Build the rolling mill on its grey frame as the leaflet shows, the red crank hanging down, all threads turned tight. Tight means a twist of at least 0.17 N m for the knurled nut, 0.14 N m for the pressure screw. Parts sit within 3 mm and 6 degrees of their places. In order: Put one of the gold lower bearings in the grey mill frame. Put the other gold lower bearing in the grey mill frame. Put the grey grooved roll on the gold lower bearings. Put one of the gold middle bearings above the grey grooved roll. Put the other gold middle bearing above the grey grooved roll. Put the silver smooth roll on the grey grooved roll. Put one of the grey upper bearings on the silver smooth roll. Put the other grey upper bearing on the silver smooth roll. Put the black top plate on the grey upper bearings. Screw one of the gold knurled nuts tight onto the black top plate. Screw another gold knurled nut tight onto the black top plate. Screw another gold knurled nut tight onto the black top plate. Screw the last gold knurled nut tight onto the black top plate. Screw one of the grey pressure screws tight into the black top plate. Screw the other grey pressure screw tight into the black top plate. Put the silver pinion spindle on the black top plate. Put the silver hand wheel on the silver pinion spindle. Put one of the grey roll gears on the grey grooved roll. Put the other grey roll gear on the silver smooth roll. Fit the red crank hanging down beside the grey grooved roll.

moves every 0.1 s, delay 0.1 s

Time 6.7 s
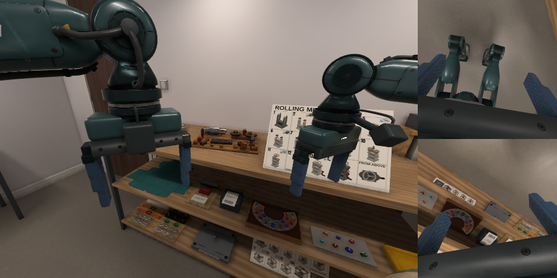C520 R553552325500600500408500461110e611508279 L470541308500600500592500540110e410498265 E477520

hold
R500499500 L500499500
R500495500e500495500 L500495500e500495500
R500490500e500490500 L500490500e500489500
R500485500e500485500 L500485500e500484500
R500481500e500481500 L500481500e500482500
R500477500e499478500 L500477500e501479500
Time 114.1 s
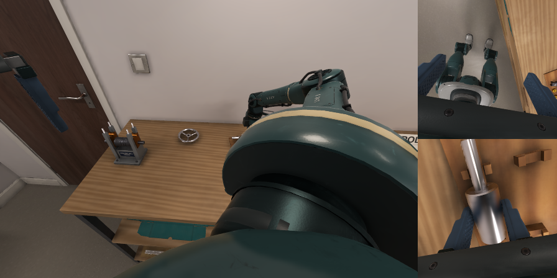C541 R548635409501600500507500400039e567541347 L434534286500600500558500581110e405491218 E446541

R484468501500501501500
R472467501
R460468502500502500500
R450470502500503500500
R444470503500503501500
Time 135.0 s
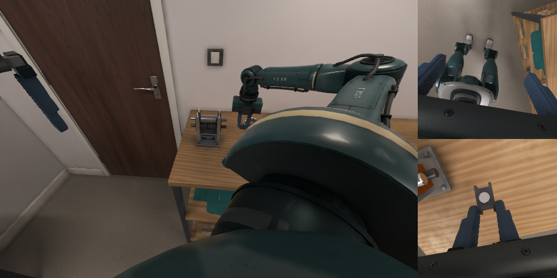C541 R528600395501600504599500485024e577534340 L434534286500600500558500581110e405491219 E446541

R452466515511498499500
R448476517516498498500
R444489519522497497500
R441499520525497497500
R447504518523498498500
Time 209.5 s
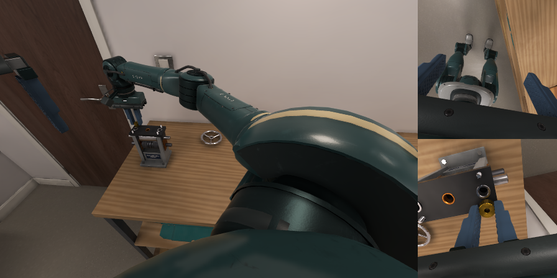C541 R422596387500600501400500507021e488543351 L434534286500600500558500581110e405491219 E446541

hold
hold
R500500500
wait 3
R501501500500522500500
R501502500500544500500
R501502500500552500500
R500502500500553500500
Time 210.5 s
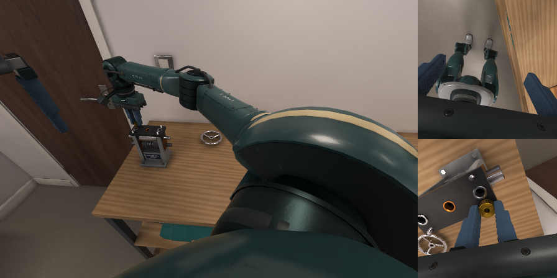C541 R422596387500600501412500547021e488543351 L434534286500600500558500581110e405491219 E446541

R500502500500553500500
R500502501500554500500
R500502501500554500500
R500502501500554500500
R500502501500553500500
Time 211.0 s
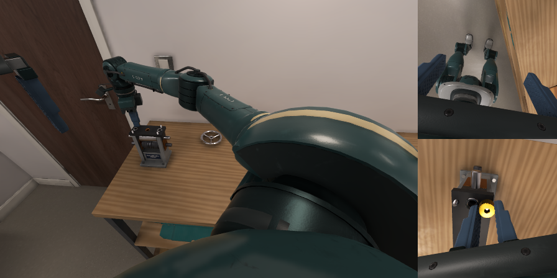C541 R422596387501600500492500600021e487544351 L434534286500600500558500581110e404491219 E446541

R500502502500553500500
R500502502500554500500
R500502502501554500500
R500502502501554500500
R500502503501553500500
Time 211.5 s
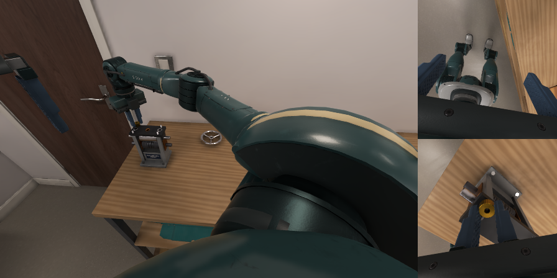C541 R422596387501600500579499561021e487544351 L434534286500600500558500581110e405491219 E446541

R500502503501553500500
R501502503501553500500
R501502503500554500500
R501502503500554500500
R501502503501554500500
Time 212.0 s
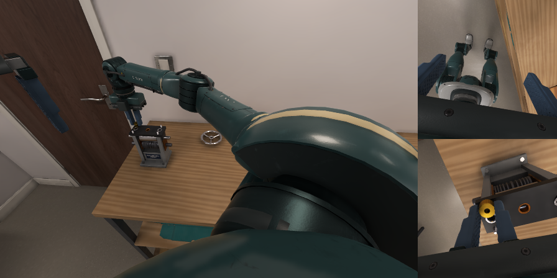C541 R422596387500600500594500466021e487545351 L434534286500600500558500581110e405491219 E446541

R502502503501554500500
R502502503500554500500
R502502503500553500500
R502502502500553499500
R502502502500550499500
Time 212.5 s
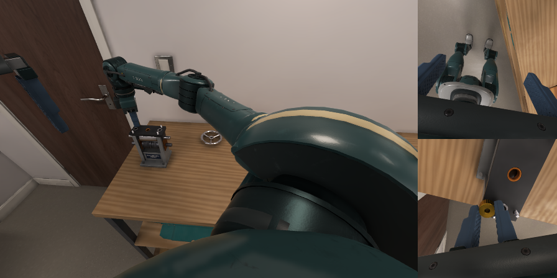C541 R422596387500600500523500403021e487545350 L434534286500600500558500581110e405491219 E446541

R502502502500532499500
hold
hold
hold
R500500500500500500500
hold
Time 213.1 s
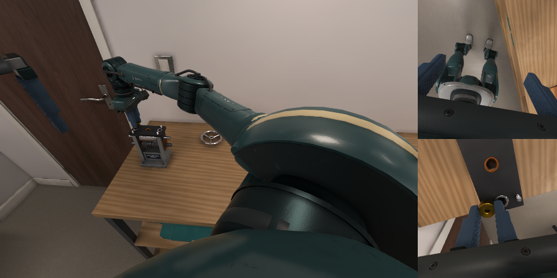C541 R422596387500600500485500401021e487546350 L434534286500600500558500581110e405491219 E446541

hold
hold
R500500501500500500510
R500500501500500500508
hold
hold
